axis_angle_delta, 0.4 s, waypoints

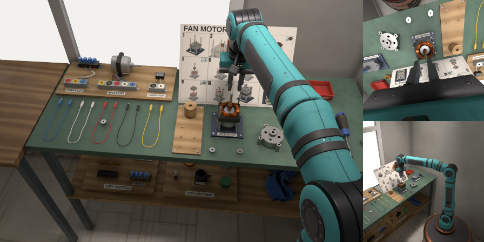R 531 376 196, 0 0 -100, -41 91 0, 20. Camera -212 151 882, 58 33 -75, 49 -87 -1

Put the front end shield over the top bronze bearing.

position: 0.4 -8.2 1.1; rotation: -0.61 0.79 -0.07 0.1; gripper: 3.8
